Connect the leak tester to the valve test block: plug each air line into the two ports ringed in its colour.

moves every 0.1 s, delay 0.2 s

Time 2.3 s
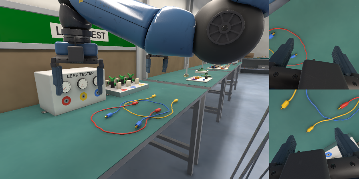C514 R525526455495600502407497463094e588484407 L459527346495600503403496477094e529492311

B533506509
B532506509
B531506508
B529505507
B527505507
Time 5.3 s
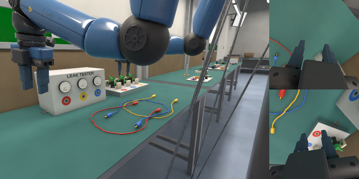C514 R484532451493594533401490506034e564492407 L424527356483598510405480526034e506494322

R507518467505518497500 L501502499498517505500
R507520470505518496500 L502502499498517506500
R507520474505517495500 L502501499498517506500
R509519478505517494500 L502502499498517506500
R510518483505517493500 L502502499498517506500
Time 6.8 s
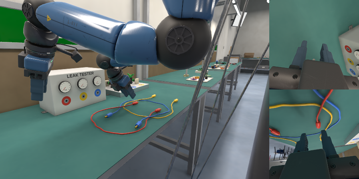C514 R494553426542579545427500568034e547486400 L428531354466591522479470593034e522495316

L502501498495516507500
L502501498495516507500
L502502498495516507500
L502502499495516507500
L502501499495516506500
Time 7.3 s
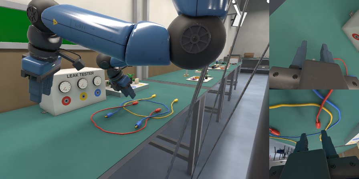C514 R495553426542579545427500568034e547485400 L429532353462589525513479597034e527495315

L502501499494516506500
L502501499494516507500
L502501499494516507500
L501501499494515507500
L501501500495515507500
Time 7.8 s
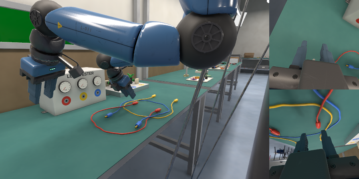C514 R495553426542579545427500568034e547486400 L430533352459587527544493589034e530494314

L501500500495515506500
L500500500495514506500
L500500500495511505500
L501500500496508504500
L500499500497506503500
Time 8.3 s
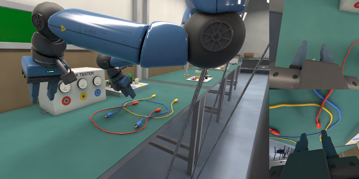C514 R495553426542579545427500568034e547486400 L430533352457585530567508574034e532494314

hold
L500500500500501500500
hold
hold
R502505506500501500500
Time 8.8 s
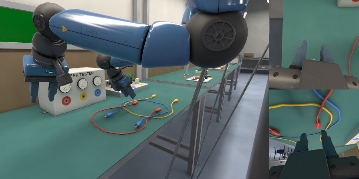C514 R495553426542579545427500568034e547486400 L430533352457585530572513568034e532494314

R504512512
R506519517500502500500
R508522519
R509520515500501500500
R508515510
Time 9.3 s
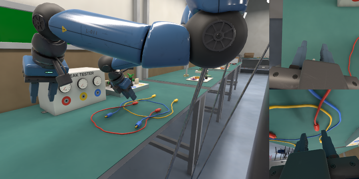C514 R496559432543579544429500570034e546485403 L430533352457585530572513568034e532494314

R506510506
R505507504
hold
hold
R500500500500500500466
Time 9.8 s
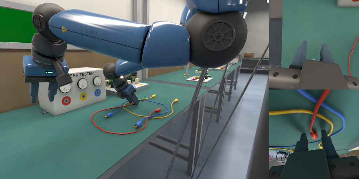C514 R500566437544579544429500570034e546485405 L430533352457585530572513568034e532494314

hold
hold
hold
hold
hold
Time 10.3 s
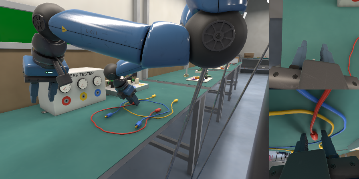C514 R500566437544579544429500570027e546485405 L430533352457585530572513568034e532494314

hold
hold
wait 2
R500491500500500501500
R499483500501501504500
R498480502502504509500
